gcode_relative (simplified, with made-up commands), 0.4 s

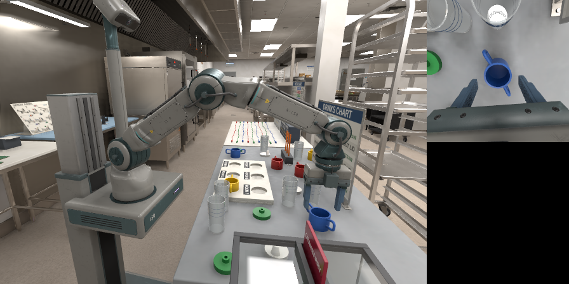R 701 -4 75, -1 1 -100, 99 11 -1, 76. Base. Camera 537 -639 422, -25 93 -26, 97 25 0

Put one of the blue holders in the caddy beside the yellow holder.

G91 G1 X-0.8 Y3.4 Z-31.8
